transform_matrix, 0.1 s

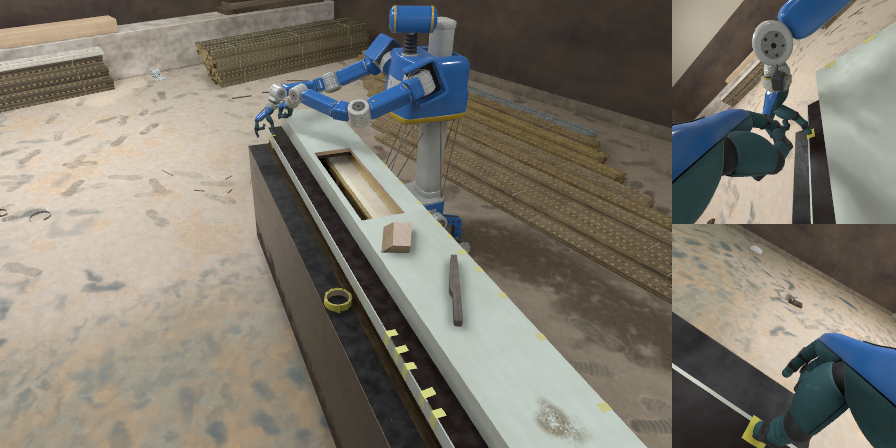R 724 -257 692, -6 20 -98, 100 0 -6, 43, tips 15 7 124, 15 86 125, 6 43 74. L 646 -114 798, 5 -9 -99, -45 89 -10, 0, tips 33 -78 94, 29 -110 121, 5 -40 64. Base. Camera 1195 2305 1786, -27 -80 -54, -95 32 0
right matrix: 0.008 0.998 -0.057 0.724 0.979 0.004 0.205 -0.257 0.205 -0.058 -0.977 0.692; gripper: 0.043; thumb: 0.015 0.007 0.124; index: 0.015 0.086 0.125; middle: 0.006 0.043 0.074
left matrix: -0.891 -0.450 0.052 0.646 -0.453 0.887 -0.091 -0.114 -0.005 -0.104 -0.995 0.798; gripper: 0.000; thumb: 0.033 -0.078 0.094; index: 0.029 -0.110 0.121; middle: 0.005 -0.040 0.064
base: 0.000 0.000 0.000

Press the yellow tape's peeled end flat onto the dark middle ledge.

right matrix: 0.007 0.999 -0.052 0.725 0.979 0.004 0.204 -0.258 0.204 -0.052 -0.978 0.694; gripper: 0.040; thumb: 0.014 0.010 0.123; middle: 0.006 0.044 0.074
left matrix: -0.891 -0.450 0.051 0.647 -0.453 0.887 -0.090 -0.114 -0.004 -0.103 -0.995 0.797; middle: 0.006 -0.040 0.065
